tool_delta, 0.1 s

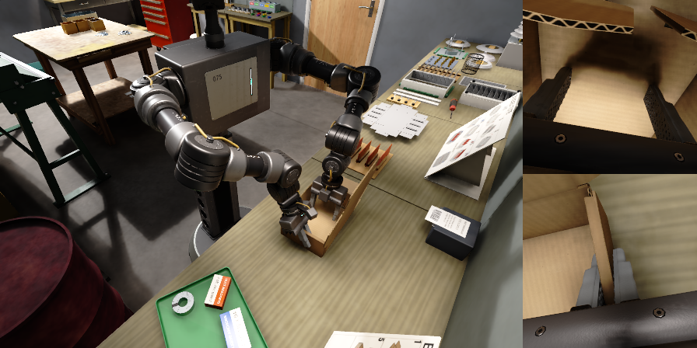R 136 738 508, 39 87 -30, -61 0 -79, 9. L 211 760 651, -8 99 -11, 79 0 -61, 79. Base. Camera 776, -1 66 75, 100 1 0

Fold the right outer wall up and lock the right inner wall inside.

R487500528500499500497 L502501510501500500501 B500500500
